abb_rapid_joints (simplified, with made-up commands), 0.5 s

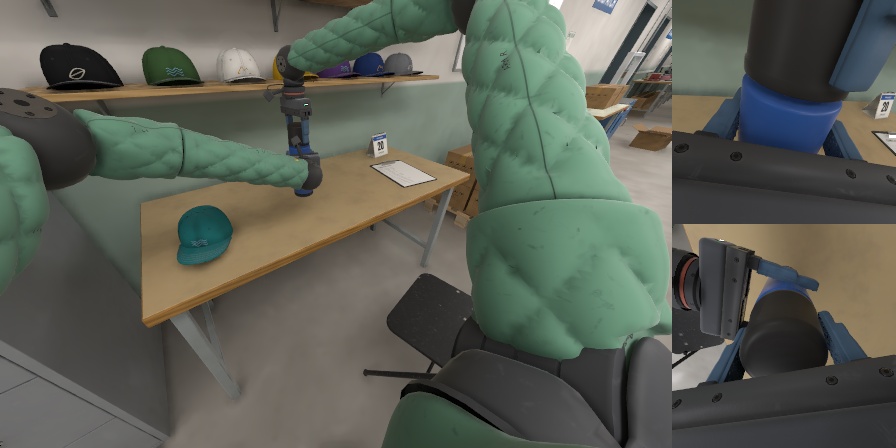R joints -40 144 29 81 133 -76 99, 875 -424 292, 0 0 -100, 99 15 0, 72. L joints 108 -12 -118 77 12 -62 -61, 892 -432 228, 93 -36 1, -36 -93 1, 72. Torso joints 492. Camera 135 -58 507, 66 -47 -59, -58 -81 0
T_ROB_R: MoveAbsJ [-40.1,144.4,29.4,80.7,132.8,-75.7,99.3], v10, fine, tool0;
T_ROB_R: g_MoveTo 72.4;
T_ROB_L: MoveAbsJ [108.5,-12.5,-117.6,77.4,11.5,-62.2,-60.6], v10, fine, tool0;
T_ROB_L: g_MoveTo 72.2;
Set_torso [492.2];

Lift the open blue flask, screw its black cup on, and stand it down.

T_ROB_R: MoveAbsJ [-41.8,142.4,33.2,80.6,129.9,-77.3,148.5], v40, fine, tool0;
T_ROB_R: g_MoveTo 62.8;
T_ROB_L: MoveAbsJ [106.4,-13.0,-114.9,76.1,13.1,-66.9,-65.0], v30, fine, tool0;
T_ROB_L: g_MoveTo 62.3;
